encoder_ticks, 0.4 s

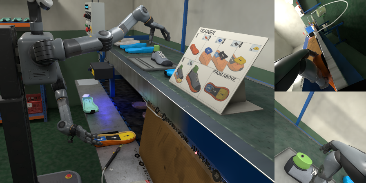R joints 96 13 -50 44 43 -75 47, 778 45 539, 18 2 -98, 98 1 18, 96, tips 17 -13 122, 29 106 124, 6 106 125, -18 103 122. L joints 13 6 -89 62 -102 -50 52, 326 -194 33, 98 -7 -17, 5 99 -11, 93, tips 22 -16 123, 29 -104 123, 6 -147 107, -21 -140 102. Torso joints 657. Base. Camera 121 -1433 751, 31 89 -33, 95 -32 2
3143,2196,1474,2551,2539,1193,2587,96,17,-13,122,29,106,124,6,106,125,-18,103,122,2191,2121,1035,2758,892,1474,2641,93,22,-16,123,29,-104,123,6,-147,107,-21,-140,102,657,0,0,2048

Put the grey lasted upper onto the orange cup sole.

3107,2202,1468,2591,2512,1191,2619,84,17,-2,124,28,96,125,6,99,125,-17,97,121,2191,2121,1036,2757,892,1475,2640,78,26,-49,115,26,-77,128,6,-147,106,-21,-140,102,657,0,0,2048
